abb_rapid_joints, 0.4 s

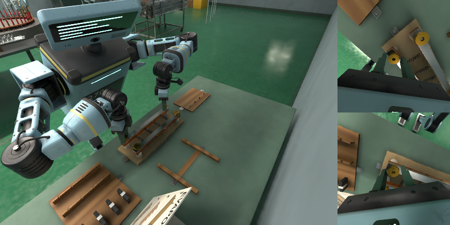R joints 114 35 -80 127 89 -98 -123, 383 -115 79, 0 0 -100, -56 83 0, 38. L joints 131 45 -99 131 95 -84 123, 383 164 80, 0 0 -100, 62 -79 0, 38. Torso joints 352. Base. Camera 881 -410 674, -48 59 -65, 79 62 -2
T_ROB_R: MoveAbsJ [113.8,35.3,-80.0,127.3,89.1,-98.1,-122.6], vmax, fine, tool0;
T_ROB_R: g_MoveTo 38.2;
T_ROB_L: MoveAbsJ [131.2,44.9,-98.5,130.6,94.8,-84.4,122.9], vmax, fine, tool0;
T_ROB_L: g_MoveTo 38.2;
Set_torso [351.6];
Set_base [0.0,0.0,0.0];

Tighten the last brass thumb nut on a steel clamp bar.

T_ROB_R: MoveAbsJ [113.3,35.4,-80.2,127.2,88.6,-98.1,-152.2], vmax, fine, tool0;
T_ROB_R: g_MoveTo 28.2;
T_ROB_L: MoveAbsJ [131.1,44.8,-99.3,130.4,94.6,-83.8,152.0], vmax, fine, tool0;
T_ROB_L: g_MoveTo 28.2;
Set_torso [355.0];
Set_base [0.1,0.0,0.0];
